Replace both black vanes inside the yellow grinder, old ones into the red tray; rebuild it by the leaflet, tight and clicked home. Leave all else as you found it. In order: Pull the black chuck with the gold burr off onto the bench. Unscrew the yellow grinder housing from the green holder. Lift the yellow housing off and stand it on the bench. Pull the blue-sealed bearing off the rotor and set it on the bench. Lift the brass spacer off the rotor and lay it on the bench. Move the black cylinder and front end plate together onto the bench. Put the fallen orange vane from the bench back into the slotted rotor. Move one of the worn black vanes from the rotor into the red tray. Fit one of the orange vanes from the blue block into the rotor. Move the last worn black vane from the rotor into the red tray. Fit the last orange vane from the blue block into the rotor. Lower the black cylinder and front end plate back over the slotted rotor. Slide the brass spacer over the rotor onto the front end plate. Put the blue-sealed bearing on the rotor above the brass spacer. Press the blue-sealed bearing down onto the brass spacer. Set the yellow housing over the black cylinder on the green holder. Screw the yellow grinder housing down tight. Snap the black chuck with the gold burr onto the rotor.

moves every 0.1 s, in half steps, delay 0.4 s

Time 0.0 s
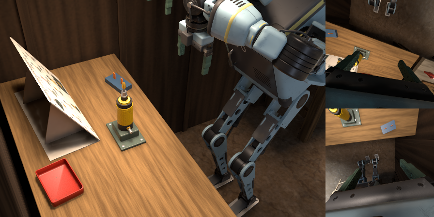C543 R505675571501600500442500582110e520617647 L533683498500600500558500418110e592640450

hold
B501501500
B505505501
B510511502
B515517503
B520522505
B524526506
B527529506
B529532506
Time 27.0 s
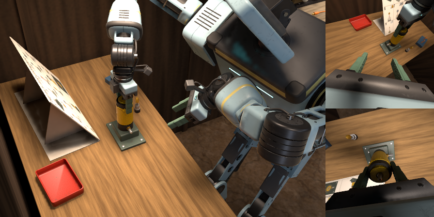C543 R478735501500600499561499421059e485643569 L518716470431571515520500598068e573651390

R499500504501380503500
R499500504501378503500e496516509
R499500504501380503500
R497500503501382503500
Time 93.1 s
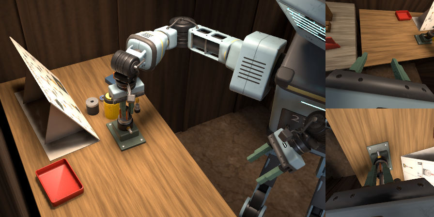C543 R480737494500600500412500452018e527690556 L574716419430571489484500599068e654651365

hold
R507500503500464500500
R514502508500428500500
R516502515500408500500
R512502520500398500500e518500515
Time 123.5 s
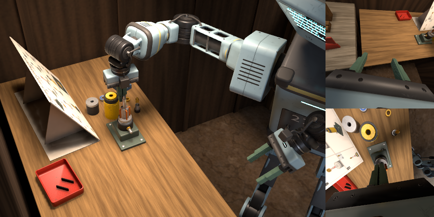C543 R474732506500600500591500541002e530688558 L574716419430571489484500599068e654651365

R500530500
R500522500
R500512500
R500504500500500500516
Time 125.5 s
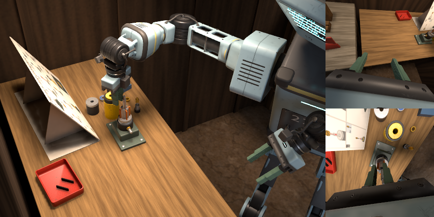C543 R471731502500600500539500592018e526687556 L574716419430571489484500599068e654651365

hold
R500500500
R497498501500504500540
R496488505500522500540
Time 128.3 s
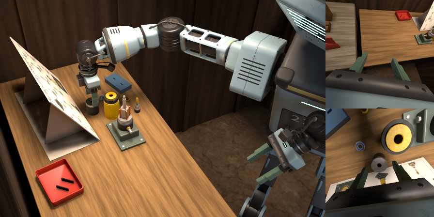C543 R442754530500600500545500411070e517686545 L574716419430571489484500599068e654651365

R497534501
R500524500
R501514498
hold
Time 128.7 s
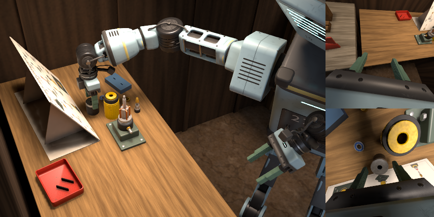C543 R442759530500600500546501411070e516686544 L574716419430571489484500599068e654651365

hold
R500500500498500499460
R500500500498500499460
R500500500500500500460
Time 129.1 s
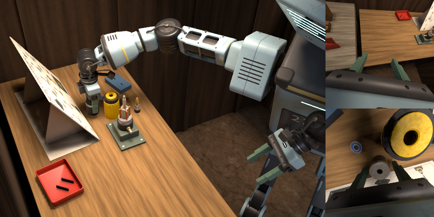C543 R442763530500600500546501411070e515686543 L574716419430571489484500599068e654651365

R500500500500500500460
R500496500500498500490
R502478501500498500490
R503456499500498500490
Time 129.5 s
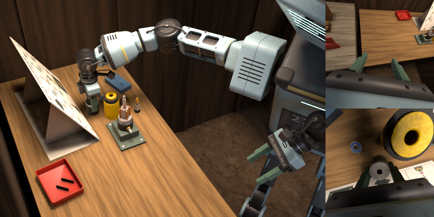C543 R442763530500600500546500411050e515686543 L574716419430571489484500599068e654651365

R506430496500494500500
R512412492501490498500
R521404485501486498500
R528404478500482500500
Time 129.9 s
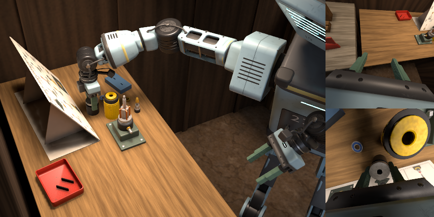C543 R442760530500600500547500412050e516687543 L574716419430571489484500599068e654651365

R535406471500480500500e519490522
R544412463500478500500e514490518
R551418456501474498500
R559422448501470498500
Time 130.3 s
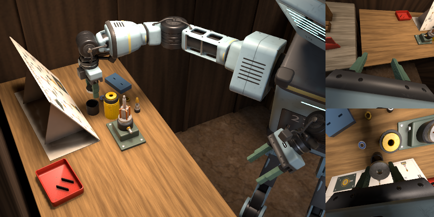C543 R445741527500600500554500416049e519686548 L574716419430571489484500599068e654651365

R565430442501466498500
R571440437500466500500
R571456437498466499500
R568470440499464497500
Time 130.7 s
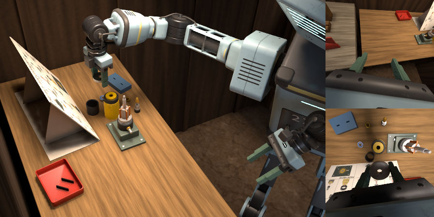C543 R455722519499600500568500427049e523685552 L574716419430571489484500599068e654651365

R553494452499466497500
R537516465499472497500
R521544480499484497500
R505562491
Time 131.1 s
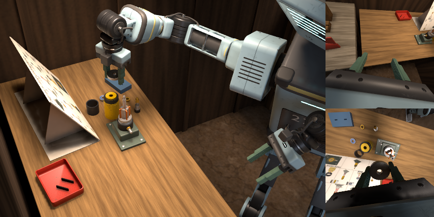C543 R470710506499600500584501446049e524686553 L574716419430571489484500599068e654651365

R501564498500498500500e516504515
R501554498e511498511
R501542498
R500528500
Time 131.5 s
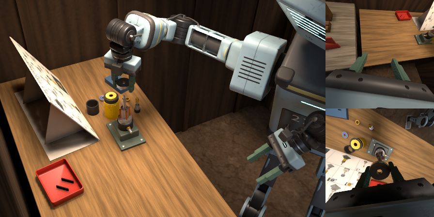C543 R477716500500600500592500461049e525687554 L574716419430571489484500599068e654651365

R500514500
hold
hold
hold
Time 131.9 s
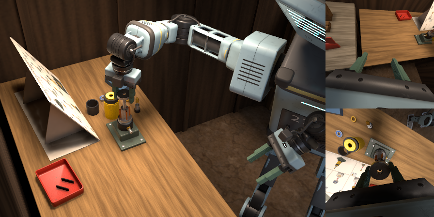C543 R477727500500600500592500462049e527688556 L574716419430571489484500599068e654651365

R500480500
R499460502
R493452506
R484456513
R468470528
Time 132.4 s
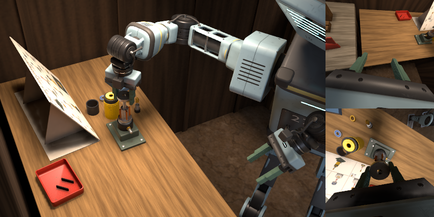C543 R477728500500600500592500462049e528688557 L574716419430571489484500599068e654651365

R449488544
R435508557
R427526562500500500500
R427542562
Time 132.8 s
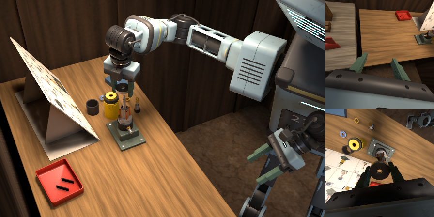C543 R475719501500600500592500462049e526687555 L574716419430571489484500599068e654651365

R430552559
R439560554
R446566546
R456572537e485492483
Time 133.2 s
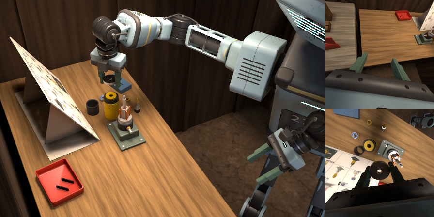C543 R462720513501600500592499462049e524686553 L574716419430571489484500599068e654651365

R465578529
R475582520
R484580513
R492564505
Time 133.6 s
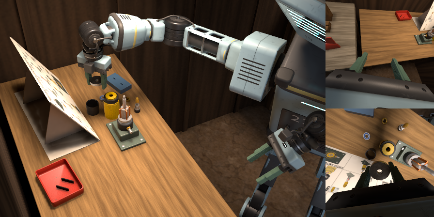C543 R448733524501600500592499461049e521686550 L574716419430571489484500599068e654651365

R497544503
R498522499
hold
hold
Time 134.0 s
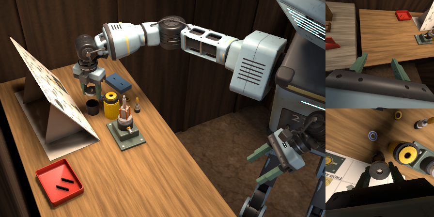C543 R443750529500600501592500461049e517685546 L574716419430571489484500599068e654651365

hold
R499506502
R499512502
R499516502
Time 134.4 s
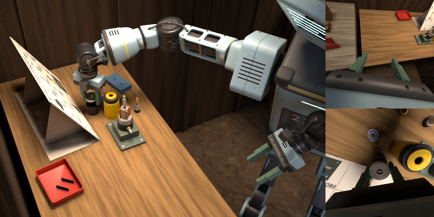C543 R442756530500600500592500461049e516686545 L574716419430571489484500599068e654651365

R500516500
R500516500
R500516500
R500522500
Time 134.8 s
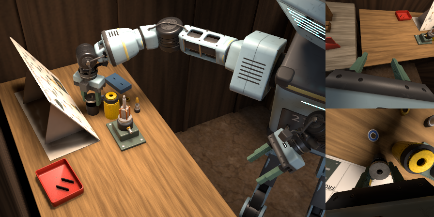C543 R442758530500600501592500461049e516686544 L574716419430571489484500599068e654651365

R500528500498500499510
R500516500498500499509
hold
hold
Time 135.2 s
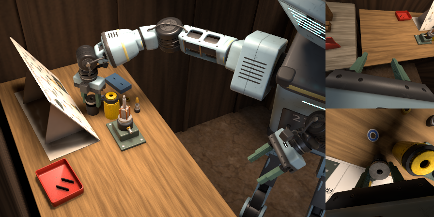C543 R442760530500600501592501461050e515686543 L575716419430570489484500599068e654651365

R500500500500498500500
R498500499500488500500
R498500499500478500500
R500500500500474500500
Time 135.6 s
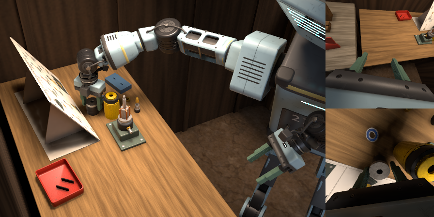C543 R442763530500600500592500461059e515686543 L574716419430571489484500599068e654651365

R502500501500476500500
R502500501500486500500
R500500500
hold
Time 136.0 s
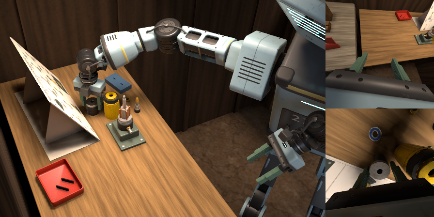C543 R442763530500600500596500472059e515686542 L574716419430571489484500599068e654651365

R498500499500500500460
R500500500500500500460
R500500500500500500460
R500500500500500500490
